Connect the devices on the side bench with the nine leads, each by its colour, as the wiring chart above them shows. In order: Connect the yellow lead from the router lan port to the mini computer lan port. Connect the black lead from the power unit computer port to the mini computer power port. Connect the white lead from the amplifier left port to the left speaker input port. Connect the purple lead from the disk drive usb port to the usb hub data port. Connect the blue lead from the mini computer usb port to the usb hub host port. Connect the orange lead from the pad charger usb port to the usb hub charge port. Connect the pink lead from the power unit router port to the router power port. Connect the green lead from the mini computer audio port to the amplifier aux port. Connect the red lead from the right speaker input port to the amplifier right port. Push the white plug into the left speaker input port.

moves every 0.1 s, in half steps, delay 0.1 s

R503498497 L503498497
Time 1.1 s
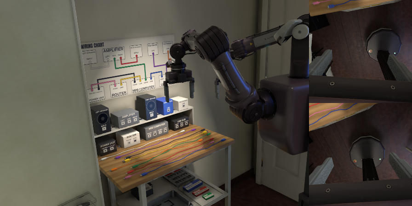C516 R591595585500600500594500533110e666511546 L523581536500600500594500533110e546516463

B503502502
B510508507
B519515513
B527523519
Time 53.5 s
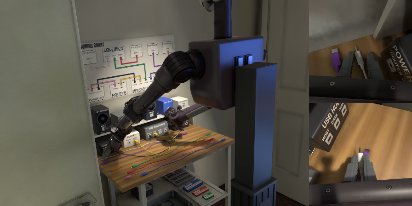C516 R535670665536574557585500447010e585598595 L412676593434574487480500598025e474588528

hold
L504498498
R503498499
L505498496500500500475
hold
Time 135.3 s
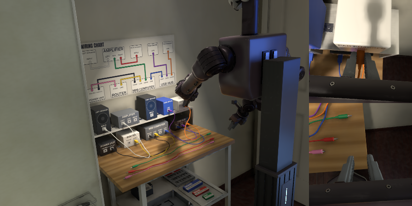C516 R609661635468583546583501556025e701578630 L544637694469584545583500556015e535581585

L498496496500500500510
hold
L498496496
hold
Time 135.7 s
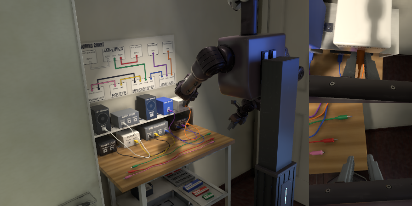C516 R609661635468583546583500556025e701578630 L544637694470585544583500556015e535582585

hold
hold
L503496492
R497498498500510500500 L513484477
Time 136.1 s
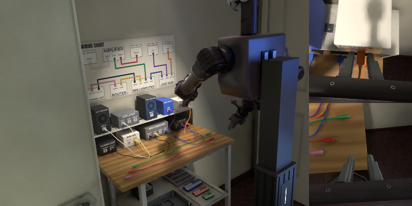C516 R609661635468583546583500556025e701578630 L544637694469584545583501556025e535582585

R491498499500522500500 L523472458500498500500
R489498498501526498500 L527478434500492500500
R489498498501526498497 L530490419500484500494
R489498498498524499500 L532502406498476499500
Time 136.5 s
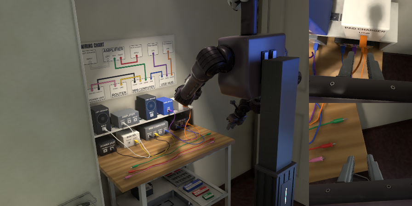C516 R607661635476583551590500543025e696585628 L549633683468584544581500559025e533588579

R491500499498524499500 L531510403498472499500
R491498499500522500500e448538499 L522514414500474500500
R483496496500516500500e460544471 L511514426500476500500
R482496498500516500500e485558401 L503516430498478499500
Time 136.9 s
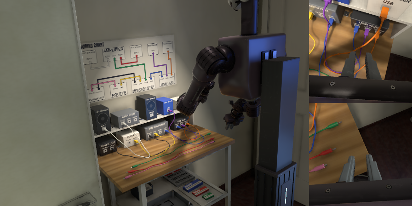C516 R605661636484583553596501527022e687594626 L555635664460584537568500573019e535598568

R489498495500518500500e494562337 L486522431497476501500
R499500497501520498500e480550328 L467524430497474501500
R503500499502522497500e459532352 L452528432500474500500
R497500501501524498500e440522373 L434536437500472500500
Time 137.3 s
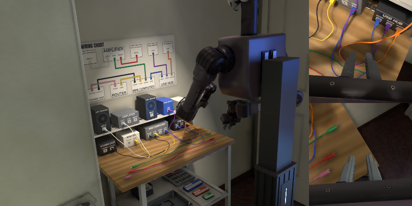C516 R603661635492584554599501513022e683606597 L551640649455585528553500585019e533602559

R492500502501524498497e428514389 L423540439498470499500
R491500503501524498500e420506403 L421540438498470499500
R491500499500526500500e419498419 L422538436501472498500
R492498497500526500500e421492438 L424536437500472500500
